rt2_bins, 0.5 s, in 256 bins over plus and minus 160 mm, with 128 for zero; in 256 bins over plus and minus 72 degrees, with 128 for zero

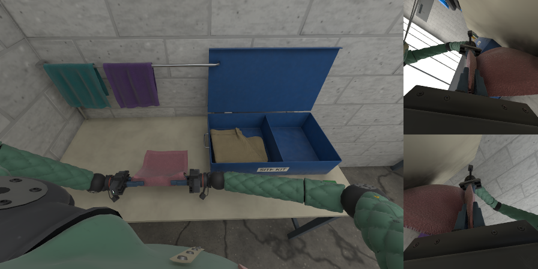R 420 275 124, -37 93 0, -86 -35 37, 11. L 367 411 123, 38 -93 0, 86 35 -37, 11. Base. Head 20 49. Camera 134 34 859, 61 22 -76, 34 -94 0

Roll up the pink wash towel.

0 128 128 129 143 93 126 234 129 128 129 142 93 125 233 128 128 128 128 128
